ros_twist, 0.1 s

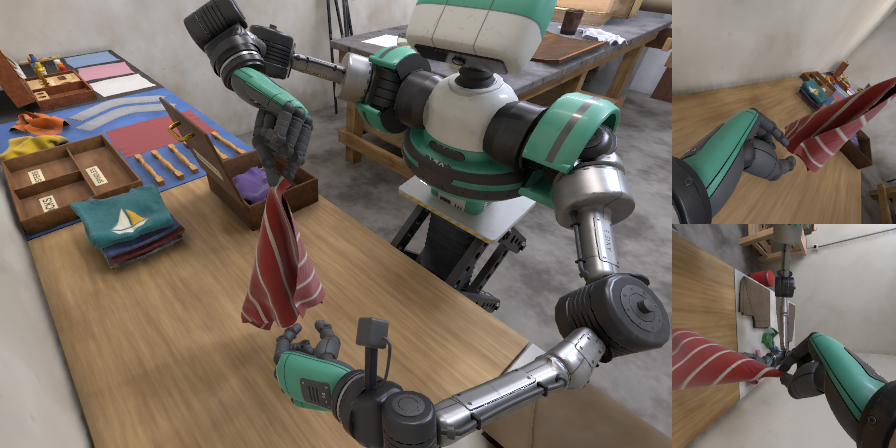R 533 19 377, 52 40 -76, -61 80 1, 0, tips 9 46 121, 18 51 123, 6 45 62, -10 42 56, -22 42 51. L 565 113 184, -59 -70 -40, -80 59 14, 9, tips 15 -30 124, 16 -63 126, 6 -44 74, -10 -40 66, -21 -39 59. Base. Camera 749 384 641, -51 -59 -63, -75 66 0

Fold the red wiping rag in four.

right_twist: {linear: {x: 0.000, y: 0.000, z: 0.000}, angular: {x: 0.00, y: 0.00, z: 0.00}}
right_gripper: {position: 0.000}
right_thumb: {thumb_x: 0.000, thumb_y: 0.000, thumb_z: 0.000}
right_index: {index_x: 0.000, index_y: 0.000, index_z: 0.000}
right_middle: {middle_x: 0.000, middle_y: 0.000, middle_z: 0.000}
right_ring: {ring_x: 0.000, ring_y: 0.000, ring_z: 0.000}
right_little: {little_x: 0.000, little_y: 0.000, little_z: 0.000}
left_twist: {linear: {x: 0.018, y: -0.032, z: 0.007}, angular: {x: 0.02, y: 0.14, z: -0.22}}
left_gripper: {position: 0.009}
left_thumb: {thumb_x: 0.000, thumb_y: 0.000, thumb_z: 0.000}
left_index: {index_x: 0.000, index_y: 0.000, index_z: 0.000}
left_middle: {middle_x: 0.000, middle_y: 0.000, middle_z: 0.000}
left_ring: {ring_x: 0.000, ring_y: 0.000, ring_z: 0.000}
left_little: {little_x: 0.000, little_y: 0.000, little_z: 0.000}
cmd_vel: {linear: {x: 0.000, y: 0.000}, angular: {z: 0.00}}
